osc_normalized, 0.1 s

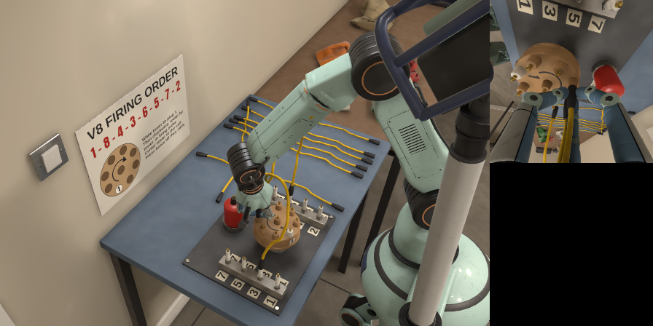R 367 119 969, 1 -31 -95, 96 -27 9, 12, tips 0 -13 146, 12 9 147, -10 10 147. Base. Camera -7 830 1904, 37 -63 -69, -86 -52 1

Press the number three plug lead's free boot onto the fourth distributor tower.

[0.000, 0.000, 0.000, 0.000, 0.000, 0.000, 0.63, 0.000, -0.049, -0.005, 0.044, 0.017, -0.004, -0.055, 0.024, -0.004, 0.000, 0.000, 0.000]
